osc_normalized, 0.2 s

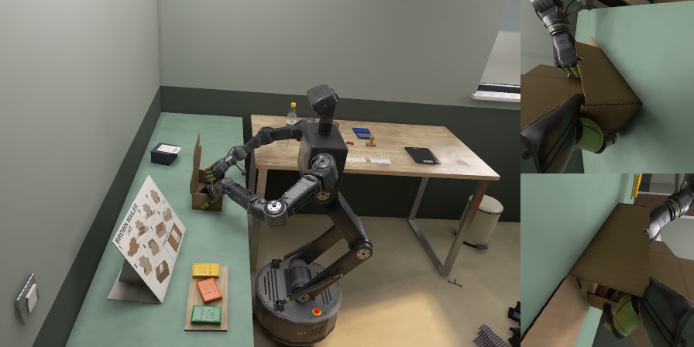R 571 -98 39, 82 -17 -55, 20 98 -1, 0, tips 14 34 108, 20 47 107, 6 47 65, -10 43 56, -22 42 51. L 559 121 23, 56 5 -83, -2 100 5, 13, tips 14 -30 125, 20 -62 125, 4 -55 126, -13 -56 122, -28 -53 109. Base. Camera 458 1694 1130, -8 -86 -50, -99 4 9

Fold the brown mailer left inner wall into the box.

[0.000, 0.000, 0.000, 0.000, 0.000, 0.000, 1.00, 0.000, 0.000, 0.000, 0.000, 0.000, 0.000, 0.000, 0.000, 0.000, 0.000, 0.000, 0.000, 0.000, 0.000, 0.000, -0.001, -0.002, -0.023, 0.000, 0.000, 0.000, 1.00, 0.009, -0.079, -0.024, 0.000, 0.033, -0.013, -0.001, 0.001, -0.008, 0.000, 0.014, -0.006, -0.002, -0.010, 0.001, 0.000, 0.000, 0.000]
